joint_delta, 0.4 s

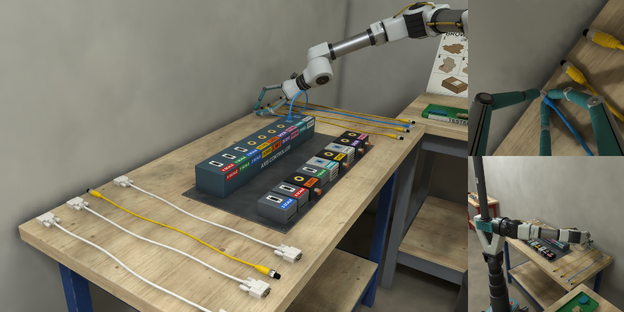R joints 81 73 -104 73 -128 20 50, 696 -622 14, 75 -24 -61, -58 18 -79, 13, tips 0 -17 200, 10 4 202, -9 4 202. Torso joints 369. Base. Camera 534 947 532, 15 -90 -41, -99 -17 0

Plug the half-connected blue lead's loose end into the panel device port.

R521507490502553512447498i496503500m505502499 B500500500
